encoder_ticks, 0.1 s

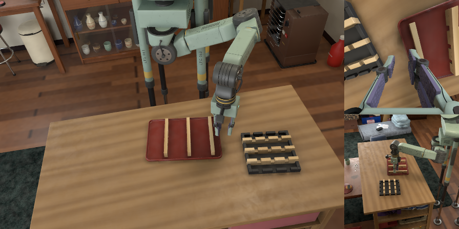R joints -92 111 80 104 68 94 -5, 606 275 76, 0 1 -100, -18 -98 -1, 28. Torso joints 530. Base. Camera 1330 286 906, -67 -18 -72, -17 98 -8
1006,3311,2959,3230,2817,3118,1995,28,530,0,0,2048

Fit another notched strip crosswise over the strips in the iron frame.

1024,3302,2945,3263,2817,3119,1794,28,531,0,0,2048
